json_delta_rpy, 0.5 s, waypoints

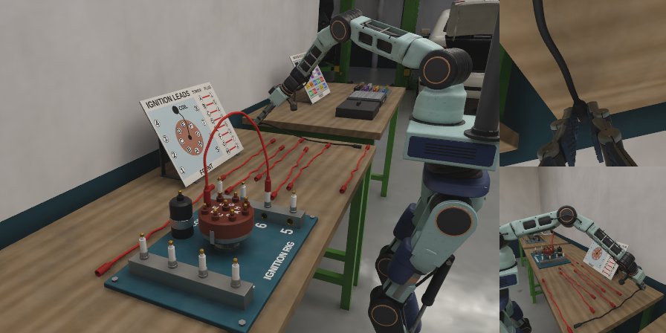R 744 -345 893, 66 1 -75, -3 100 -1, 15. Base. Camera 53 1239 1328, 39 -85 -36, -91 -42 0

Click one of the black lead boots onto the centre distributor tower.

{"arm": {"position": {"x": -93.4, "y": 136.8, "z": 73.6}, "rotation": {"roll": -0.2, "pitch": 5.7, "yaw": 28.8}, "grip": 0.00}, "base": {"forward": -0.2, "left": 0.0, "turn_left": 0.0}}
